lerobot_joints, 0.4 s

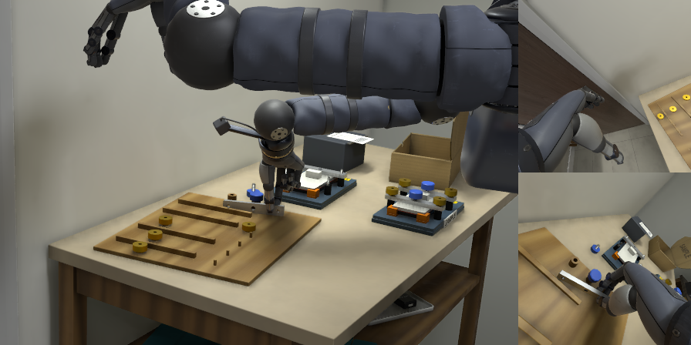R joints 36 47 -52 91 23 -102 117, 507 -402 30, 0 0 -100, 9 -100 0, 3, tips 15 37 124, 24 54 126, 7 56 125, -10 41 58, -21 40 53. L joints 86 13 -67 86 49 -97 62, 611 -3 357, 0 0 -100, -100 0 0, 96, tips 15 12 123, 21 -106 124, 4 -106 125, -13 -107 122, -28 -104 102. Torso joints 751. Base. Camera 72 1142 578, 28 -92 -29, -95 -30 6
{"right_j1.pos": 35.6, "right_j2.pos": 47.1, "right_j3.pos": -52.0, "right_j4.pos": 91.3, "right_j5.pos": 23.4, "right_j6.pos": -102.1, "right_j7.pos": 116.7, "right_grip.pos": 3, "right_thumb_x.pos": 14.9, "right_thumb_y.pos": 37.3, "right_thumb_z.pos": 124.2, "right_index_x.pos": 24.5, "right_index_y.pos": 54.3, "right_index_z.pos": 125.8, "right_middle_x.pos": 6.5, "right_middle_y.pos": 55.6, "right_middle_z.pos": 124.9, "right_ring_x.pos": -9.7, "right_ring_y.pos": 40.9, "right_ring_z.pos": 58.0, "right_little_x.pos": -21.4, "right_little_y.pos": 40.3, "right_little_z.pos": 52.7, "left_j1.pos": 86.3, "left_j2.pos": 12.5, "left_j3.pos": -66.8, "left_j4.pos": 85.8, "left_j5.pos": 49.4, "left_j6.pos": -97.0, "left_j7.pos": 62.4, "left_grip.pos": 100, "left_thumb_x.pos": 15.1, "left_thumb_y.pos": 12.0, "left_thumb_z.pos": 123.1, "left_index_x.pos": 21.1, "left_index_y.pos": -105.7, "left_index_z.pos": 124.2, "left_middle_x.pos": 4.0, "left_middle_y.pos": -106.2, "left_middle_z.pos": 125.3, "left_ring_x.pos": -12.5, "left_ring_y.pos": -106.9, "left_ring_z.pos": 121.6, "left_little_x.pos": -28.1, "left_little_y.pos": -104.4, "left_little_z.pos": 102.2, "t1.pos": 751.2, "forward.pos": 0.0, "left.pos": 0.0, "turn_left.pos": 0.0}

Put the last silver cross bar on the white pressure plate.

{"right_j1.pos": 31.6, "right_j2.pos": 49.6, "right_j3.pos": -53.5, "right_j4.pos": 98.9, "right_j5.pos": 19.0, "right_j6.pos": -106.7, "right_j7.pos": 121.9, "right_grip.pos": 0, "right_thumb_x.pos": 17.2, "right_thumb_y.pos": 56.7, "right_thumb_z.pos": 116.9, "right_index_x.pos": 21.2, "right_index_y.pos": 44.2, "right_index_z.pos": 120.8, "right_middle_x.pos": 5.7, "right_middle_y.pos": 46.6, "right_middle_z.pos": 120.7, "right_ring_x.pos": -9.7, "right_ring_y.pos": 41.9, "right_ring_z.pos": 56.0, "right_little_x.pos": -21.4, "right_little_y.pos": 41.3, "right_little_z.pos": 50.7, "left_j1.pos": 86.3, "left_j2.pos": 12.6, "left_j3.pos": -66.8, "left_j4.pos": 85.9, "left_j5.pos": 49.4, "left_j6.pos": -97.0, "left_j7.pos": 62.4, "left_grip.pos": 100, "left_thumb_x.pos": 15.1, "left_thumb_y.pos": 12.0, "left_thumb_z.pos": 123.1, "left_index_x.pos": 21.1, "left_index_y.pos": -105.7, "left_index_z.pos": 124.2, "left_middle_x.pos": 4.0, "left_middle_y.pos": -106.2, "left_middle_z.pos": 125.3, "left_ring_x.pos": -12.5, "left_ring_y.pos": -106.9, "left_ring_z.pos": 121.5, "left_little_x.pos": -28.1, "left_little_y.pos": -104.4, "left_little_z.pos": 102.2, "t1.pos": 751.2, "forward.pos": 0.0, "left.pos": 0.0, "turn_left.pos": 0.0}
